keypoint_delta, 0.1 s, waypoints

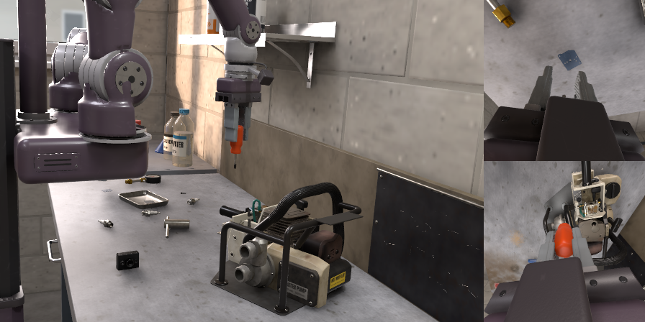R -1 181 1173, 0 100 0, 67 0 74, 25. L -445 446 1814, 0 100 -1, -7 -1 -100, 36. Base. Camera 1394, 1 20 98, 100 -5 0

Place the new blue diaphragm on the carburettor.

R500500500518500519484500481 L499503503479500505522500493 B500500500
